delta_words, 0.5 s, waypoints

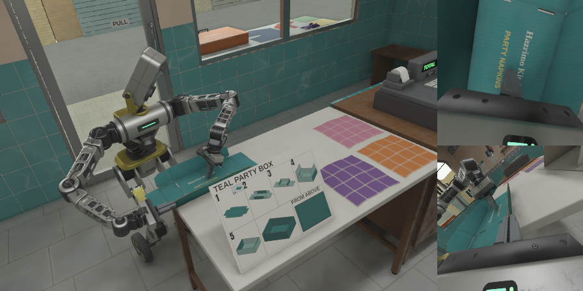R -274 854 932, 83 9 55, 49 34 -80, 2. L -137 875 1131, -29 94 -18, -52 1 85, 0. Base. Camera 1732, -6 54 84, 99 10 0

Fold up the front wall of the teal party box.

R left 6 up 2 away 10 tipnear 17 tipright 10 open 1 L down 5 tipaway 0 B500500500
